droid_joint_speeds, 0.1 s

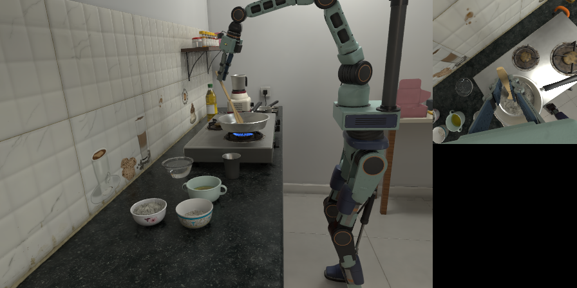R joints -36 24 -37 83 7 57 -158, 628 52 386, 35 -11 -93, -35 -93 -2, 20. Torso joints 444. Base. Camera 333 1489 501, 22 -93 -29, -97 -21 -6

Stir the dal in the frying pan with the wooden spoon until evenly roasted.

[-0.02, 0.01, -0.02, -0.02, -0.04, 0.03, 0.04, 1.00, 0.000, 0.000, 0.000, 0.00]
